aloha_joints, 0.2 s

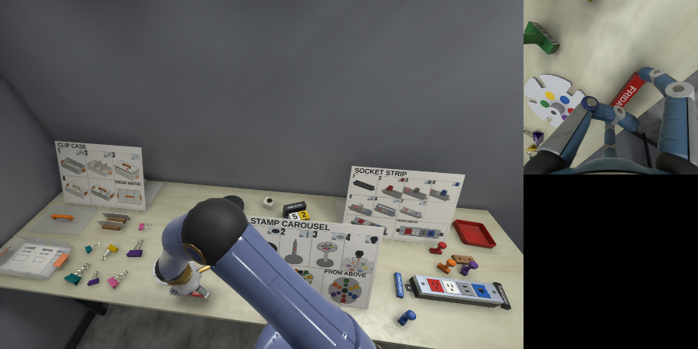R joints -62 49 7 105 -34 26 -84, 273 425 27, 17 2 -99, -99 -3 -17, 75, tips 0 29 101, 48 25 148, -48 25 148. Torso joints 592. Base. Camera 22 161 821, 72 8 -68, 12 -99 0
[-1.086, 0.851, 0.126, 1.833, -0.595, 0.446, -1.466, 0.53, 0.000, 0.029, 0.101, 0.048, 0.025, 0.148, -0.048, 0.025, 0.148, 0.592, 0.000, 0.000, 0.000]

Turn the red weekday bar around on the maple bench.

[-1.086, 0.850, 0.126, 1.833, -0.595, 0.445, -1.466, 0.61, 0.000, 0.029, 0.102, 0.057, 0.030, 0.147, -0.056, 0.030, 0.147, 0.592, 0.000, 0.000, 0.000]
